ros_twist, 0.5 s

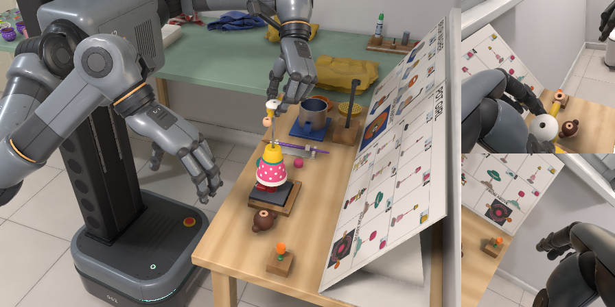R 508 -351 238, 0 0 -100, 100 0 0, 96, tips 17 -13 122, 29 106 123, 6 107 125, -18 107 121. L 569 -89 248, -26 -28 -92, -80 60 4, 15, tips 17 -24 123, 25 -67 125, 6 -45 64, -14 -43 57. Base. Camera 836 -779 680, -39 70 -60, 88 47 -3

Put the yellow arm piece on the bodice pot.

right_twist: {linear: {x: 0.000, y: 0.000, z: 0.000}, angular: {x: 0.00, y: 0.00, z: 0.00}}
right_gripper: {position: 0.096}
right_thumb: {thumb_x: 0.000, thumb_y: 0.000, thumb_z: 0.000}
right_index: {index_x: 0.000, index_y: 0.000, index_z: 0.000}
right_middle: {middle_x: 0.000, middle_y: 0.000, middle_z: 0.000}
right_ring: {ring_x: 0.000, ring_y: 0.000, ring_z: 0.000}
left_twist: {linear: {x: -0.001, y: 0.001, z: -0.017}, angular: {x: 0.00, y: 0.00, z: 0.00}}
left_gripper: {position: 0.000}
left_thumb: {thumb_x: 0.000, thumb_y: 0.000, thumb_z: 0.000}
left_index: {index_x: 0.000, index_y: 0.000, index_z: 0.000}
left_middle: {middle_x: 0.000, middle_y: 0.000, middle_z: 0.000}
left_ring: {ring_x: 0.000, ring_y: 0.000, ring_z: 0.000}
cmd_vel: {linear: {x: 0.000, y: 0.000}, angular: {z: 0.000}}
